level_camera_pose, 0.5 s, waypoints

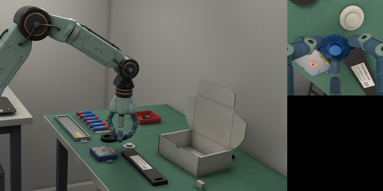R -38 626 1588, -1 100 0, 84 1 -54, 44, tips 0 -30 146, 27 15 146, -25 15 147. Base. Camera 683, 2 29 96, 100 -7 0
R491657647499600500584501446044t500500500i500500500m500500500 B500500500

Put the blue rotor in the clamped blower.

R478657633498600500584501446029t500505499i492496498m506495498
